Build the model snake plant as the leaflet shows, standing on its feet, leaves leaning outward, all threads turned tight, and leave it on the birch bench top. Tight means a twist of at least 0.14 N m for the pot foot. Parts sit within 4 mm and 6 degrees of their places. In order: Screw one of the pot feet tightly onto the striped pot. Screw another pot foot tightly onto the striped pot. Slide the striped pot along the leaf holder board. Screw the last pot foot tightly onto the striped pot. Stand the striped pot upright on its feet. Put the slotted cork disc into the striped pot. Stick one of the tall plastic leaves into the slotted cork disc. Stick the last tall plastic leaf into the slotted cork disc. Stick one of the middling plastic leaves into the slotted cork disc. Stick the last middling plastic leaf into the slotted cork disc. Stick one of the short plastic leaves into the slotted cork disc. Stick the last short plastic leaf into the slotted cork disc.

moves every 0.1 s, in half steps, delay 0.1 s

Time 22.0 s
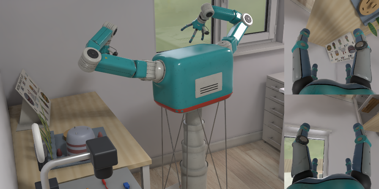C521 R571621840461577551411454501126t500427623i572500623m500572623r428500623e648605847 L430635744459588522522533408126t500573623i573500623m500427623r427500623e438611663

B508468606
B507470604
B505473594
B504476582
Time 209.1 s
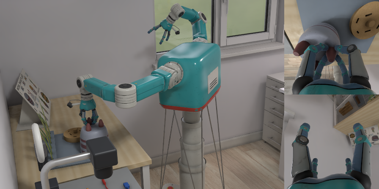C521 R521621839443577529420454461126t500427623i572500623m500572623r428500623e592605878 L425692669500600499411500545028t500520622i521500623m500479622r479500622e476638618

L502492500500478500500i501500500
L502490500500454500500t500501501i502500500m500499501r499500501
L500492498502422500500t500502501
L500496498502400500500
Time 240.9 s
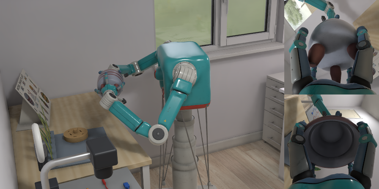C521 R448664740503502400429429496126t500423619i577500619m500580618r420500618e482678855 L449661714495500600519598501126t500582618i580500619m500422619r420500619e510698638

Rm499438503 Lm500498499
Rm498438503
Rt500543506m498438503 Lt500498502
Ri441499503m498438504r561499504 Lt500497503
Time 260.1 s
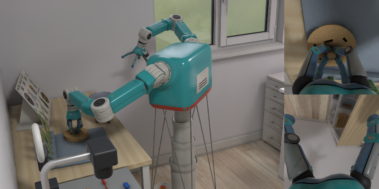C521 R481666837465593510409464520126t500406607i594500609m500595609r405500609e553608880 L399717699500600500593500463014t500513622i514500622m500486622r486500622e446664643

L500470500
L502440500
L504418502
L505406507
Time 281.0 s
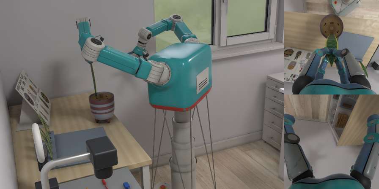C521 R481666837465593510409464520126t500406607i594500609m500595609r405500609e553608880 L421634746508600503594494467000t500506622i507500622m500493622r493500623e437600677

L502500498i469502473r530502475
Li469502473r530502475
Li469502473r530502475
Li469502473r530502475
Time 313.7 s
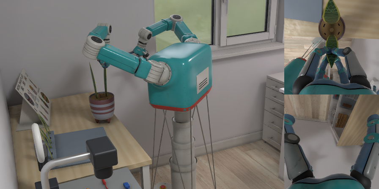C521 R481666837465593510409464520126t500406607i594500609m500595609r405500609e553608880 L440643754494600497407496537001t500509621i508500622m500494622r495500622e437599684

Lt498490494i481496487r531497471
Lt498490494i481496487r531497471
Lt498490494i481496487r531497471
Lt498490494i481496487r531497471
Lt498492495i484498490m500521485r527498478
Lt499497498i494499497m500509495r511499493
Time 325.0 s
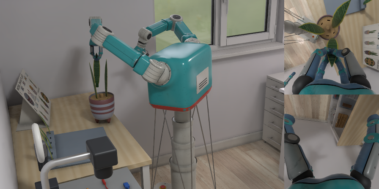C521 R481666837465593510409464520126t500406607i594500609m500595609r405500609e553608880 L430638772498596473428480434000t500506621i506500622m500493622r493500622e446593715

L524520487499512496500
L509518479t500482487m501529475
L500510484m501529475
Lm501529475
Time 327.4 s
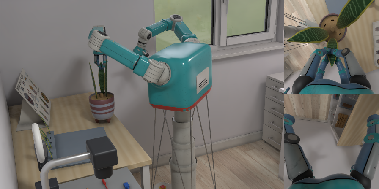C521 R481666837465593510409464520126t500406607i594500609m500595609r405500609e553608880 L433650768501597474424484437000t500506621i506500622m500493622r493500622e441597709

L502508500e502498502
L502508500
L502506498
L502508498
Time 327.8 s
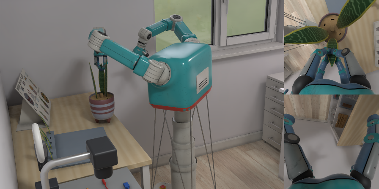C521 R481666837465593510409464520126t500406607i594500609m500595609r405500609e553608880 L433652768501597474424484437000t500506621i506500622m500493622r493500622e441597709

L500510500
L502510500
L502496498
hold
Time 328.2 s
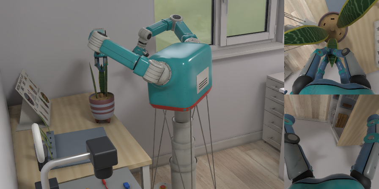C521 R481666837465593510409464520126t500406607i594500609m500595609r405500609e553608880 L433654768501597474424484437000t500506621i506500622m500493622r493500622e440598709

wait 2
Li469499473m501529475r528499477
Li469499473m501529475r528499477
Lt500485490i474499479m501525481r524499482
Lt500494497i489500494m501511494r510500495
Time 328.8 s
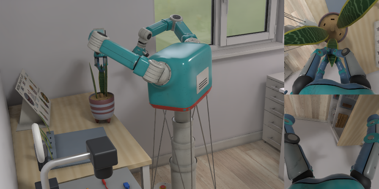C521 R481666837465593510409464520126t500406607i594500609m500595609r405500609e553608880 L433654768501597475424484437000t500506621i506500622m500493622r493500622e440598709

Lt500501500i501500500m500499500r499500500
Lt500502500i502500500m500498500r498500500
Lt500503499i503500499m500497499r497500499
Lt500503499i503500499m500497499r497500499
Lt500513501i514500500m500487501r488500501
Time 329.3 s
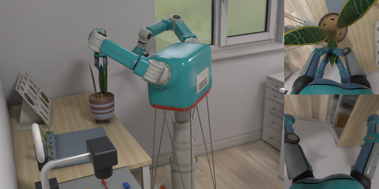C521 R481666837465593510409464520126t500406607i594500609m500595609r405500609e553608880 L433653768501597475424484437007t500510621i510500622m500490622r490500622e440598709

Lt500514501i515500500m500487501r487500501
Lt500510501i511500501m500490501r490500501
hold
hold
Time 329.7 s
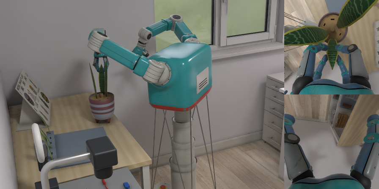C521 R481666837465593510409464520126t500406607i594500609m500595609r405500609e553608880 L433653768501597474424484437032t500523622i523500623m500478623r478500623e440598709

hold
L502494500
L501472504
L501446508
L497422508500498500500
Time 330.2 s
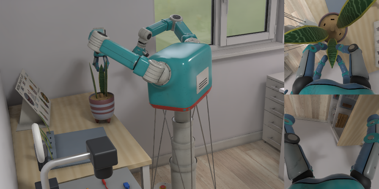C521 R481666837465593510409464520126t500406607i594500609m500595609r405500609e553608880 L433650768501597475424484437033t500523623i523500623m500477623r477500623e442596710

L488410500500494502500e525466509
L465412471503484504500e524454483
L443424438505476505500e512462453
L435442411505470507500e499476429
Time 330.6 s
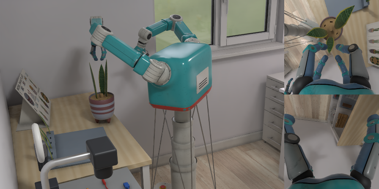C521 R481666837465593510409464520126t500406607i594500609m500595609r405500609e553608880 L427632765501597476430484431033t500523623i523500623m500477623r477500623e446588706

L438462399505466507500e493488416
L446482390505466507500e492496404
L452496385505466507500e493504396
L458510384505464507500e497510395
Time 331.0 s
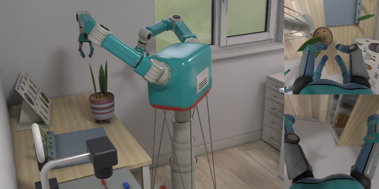C521 R481666837465593510409464520126t500406607i594500609m500595609r405500609e553608880 L414625743502598481450484415033t500523623i523500623m500477623r477500623e444587686

L462522384505464507500e503516398
L467530383503466506500e509522400
L470534385503466504500e512526405
L474540386505464505500e516530409
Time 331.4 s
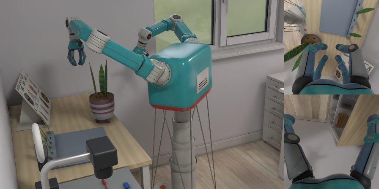C521 R481666837465593510409464520126t500406607i594500609m500595609r405500609e553608880 L405631718502599485475486404033t500523623i523500623m500477623r477500623e446591664

L476544386505464505500e521534412
L478548388503464504500e524536420
L478548388503464504500e525536429
L480550389503462504500e529536433
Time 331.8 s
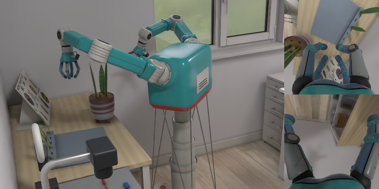C521 R481666837465593510409464520126t500406607i594500609m500595609r405500609e553608880 L400642693502599489503489401033t500523623i523500623m500477623r477500623e451599646

L480550389504460502500e530534441
L480550389504460502500e527536449
L480550389504458502500
L480548391504454502500
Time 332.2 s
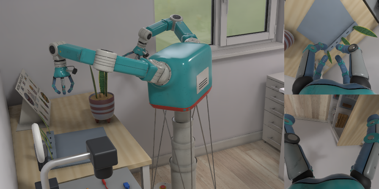C521 R481666837465593510409464520126t500406607i594500609m500595609r405500609e553608880 L395653669503600493533492406033t500523623i523500623m500477623r477500623e457607634

L480546393504452502500
L479540400504452502500
L477534408504452502500
L476526416504450502500
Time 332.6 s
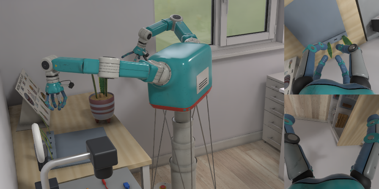C521 R481666837465593510409464520126t500406607i594500609m500595609r405500609e553608880 L390663646503600497565496424033t500523623i523500623m500477623r477500623e459611630

L475518426504452501500
L473516442502464500500
L469518460500476502500
L469520476500486500500
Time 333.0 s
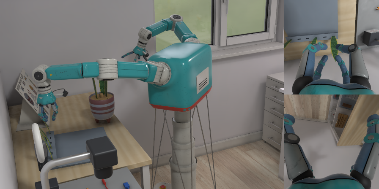C521 R481666837465593510409464520126t500406607i594500609m500595609r405500609e553608880 L384668631503600500585498447033t500523623i523500623m500477623r477500623e454613634

L472518486
L483508494
hold
L502496500
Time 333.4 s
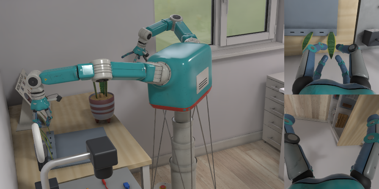C521 R481666837465593510409464520126t500406607i594500609m500595609r405500609e553608880 L379672629503600501587497451033t500523623i523500623m500477623r477500623e449615638

L502498500
hold
hold
L483504494
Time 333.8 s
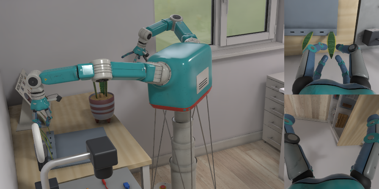C521 R481666837465593510409464520126t500406607i594500609m500595609r405500609e553608880 L379672629503600500587498451033t500523623i523500623m500477623r477500623e449615638

L465514489
L467526494500502500500
L482534498
L500532498e496510501
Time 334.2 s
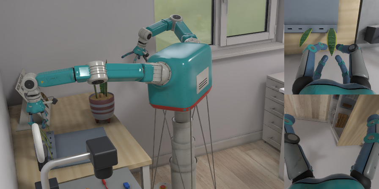C521 R481666837465593510409464520126t500406607i594500609m500595609r405500609e553608880 L373676628503600501587498450033t500523623i523500623m500477623r477500623e441621646

L510528499e505496489
L512522502
L508518503
L506510501
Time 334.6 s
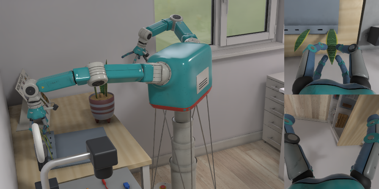C521 R481666837465593510409464520126t500406607i594500609m500595609r405500609e553608880 L374683628503600501587498450033t500523623i523500623m500477623r477500623e443621643

hold
hold
hold
Lt500497500i496500500m500503500r503500500
Li495500500m500504500r504500500
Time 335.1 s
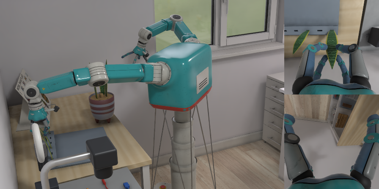C521 R481666837465593510409464520126t500406607i594500609m500595609r405500609e553608880 L374684628503600500587498450032t500523623i523500623m500477623r477500623e443621643

Lt500496500i495500500r504500500
Lt500496500i495500500m500504500r504500500
Li495500500m500504500r504500500
Lt500496500i495500500m500504500r504500500
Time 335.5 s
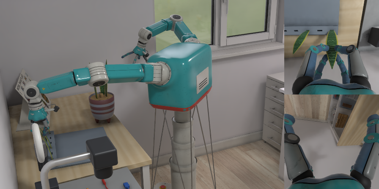C521 R481666837465593510409464520126t500406607i594500609m500595609r405500609e553608880 L374684628503600501587498450023t500518623i517500623m500482623r482500623e443621643

Lt500496501i495500500m500504500r504500500
Lt500496501i495500500m500504500r505500500
Lt500496500i495500500m500505500r505500500
Lt500495500i494500500m500505500r505500500
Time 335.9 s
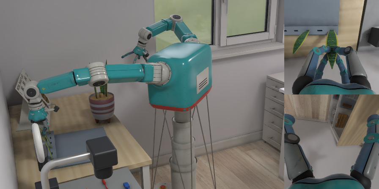C521 R481666837465593510409464520126t500406607i594500609m500595609r405500609e553608880 L374684628503600501587498450013t500513623i511500624m500486623r487500623e443621643

Lt500495500i494500500m500505500r505500500
Lt500495500i499500499m500505500r505500500
Li500500499m500505500r501500500
Lt500494496i489500494m500508495r509500495
Lt500489492i480500488m500516489r517500489
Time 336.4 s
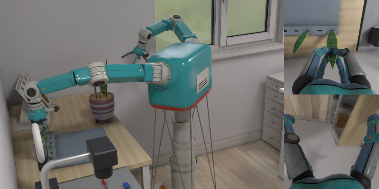C521 R481666837465593510409464520126t500406607i594500609m500595609r405500609e553608880 L375684628503600501587498450004t500508623i509500623m500491623r491500623e443621643

Li481500489
Lt500491494i481500489
Lt500492495i482500490
hold
Lt500491495i481500489m500516489r517500489
Lt500490494i479500487m500518488r519500487
L500496498t500488493i476500484m500521485r522500485
L500484498
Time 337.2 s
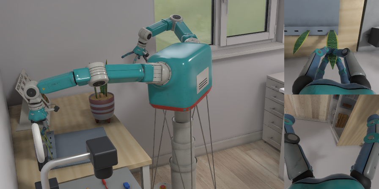C521 R481666837465593510409464520126t500406607i594500609m500595609r405500609e553608880 L375684628503600501587498450002t500507622i508500623m500492623r491500623e443621643

L498472498
L500464498t500490494i479500487m501518488r519500488
L500462500t500492495i482500489m501515490r516500490
L500464498m501515490
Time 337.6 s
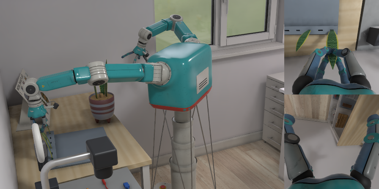C521 R481666837465593510409464520126t500406607i594500609m500595609r405500609e553608880 L375678628503600501587498450002t500507622i508500623m500491623r491500623e444619643

L500470500t500492496m501515491
L502480500m501514492r514500491
hold
L502498498
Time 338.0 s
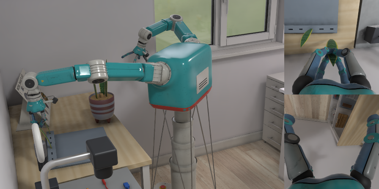C521 R481666837465593510409464520126t500406607i594500609m500595609r405500609e553608880 L374673628503600500587498450002t500507622i507500623m500492622r492500622e444617644

hold
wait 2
L509478511502498500500t500487491i477500484m501520486r520500486
L519462527502494500500t500486491i476500483m501521485r522500485
L536458549502486500500m501521485
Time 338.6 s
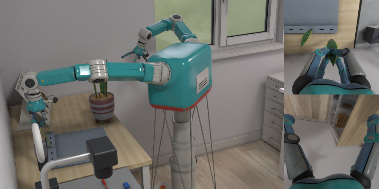C521 R481666837465593510409464520126t500406607i594500609m500595609r405500609e553608880 L375671630503600501587498451001t500507622i507500623m500493622r492500622e447614641

L552464569504480499500m501521484r522500484
L559464586506476499500m501521484
L562464595506474499500t500484489i473500479m501524482r525500481
L564462601506474497500t500482487i470500476m501526479r527500478
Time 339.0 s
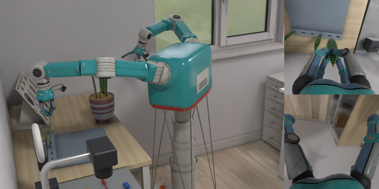C521 R481666837465593510409464520126t500406607i594500609m500595609r405500609e553608880 L386663646503600505594499465000t500507622i507500623m500493622r493500622e458610631

L563460603506472497500t500480485i468500472m501529475r530500475
L561458603506470497500m501529475
L557460602507470495500i469500473m501529476e508486501
L557460602507470495500m501529476e501480508
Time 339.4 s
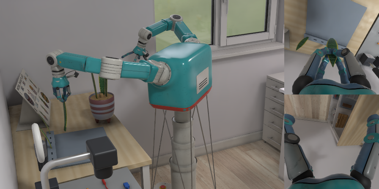C521 R481666837465593510409464520126t500406607i594500609m500595609r405500609e553608880 L400655668503600509599499486000t500506622i506500623m500493622r493500622e462609629

L555458604509468495500
L555460604509466493500t501483488i471500477m501526479r527500479
L553460604509466493500t501481486i468500473m501529476r529500476
L549460603509464493500t501483488i471500476m501526479r527500479
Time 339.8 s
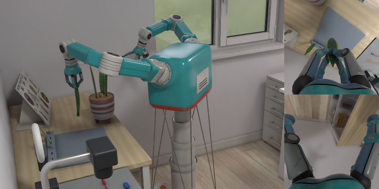C521 R481666837465593510409464520126t500406607i594500609m500595609r405500609e553608880 L412646691504599515599495510000t500506622i506500623m500493622r493500622e460604633

L548464599509462493500t501485490i473500480m501524482r524500482
L545470590509462491500t501487492i476500483m502521485r521500485
L542474582509462489500m502521485e487468535
L539480574509460489500i476500482m502521485
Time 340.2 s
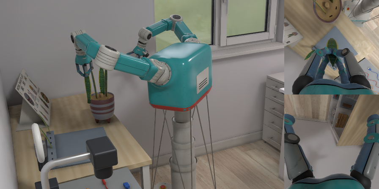C521 R481666837465593510409464520126t500406607i594500609m500595609r405500609e553608880 L422640713504598522592488537000t500507622i506500623m500493622r493500622e456598640

L536488565509458489500m502521485
L527504554507466489500m502521485
L519514543505476493500t501486491m502521485
L512518534504486497500t501486491m502521485
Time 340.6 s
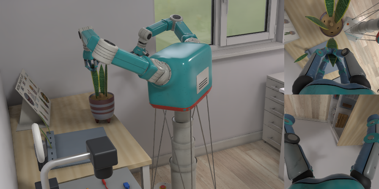C521 R481666837465593510409464520126t500406607i594500609m500595609r405500609e553608880 L429639726505596528577479560000t500507622i506500623m500493622r493500622e454594645

L505516525t501486491m502521485
L502508514t501486491m502521485
Lt501486491m502521485
Lt501486491m502521485
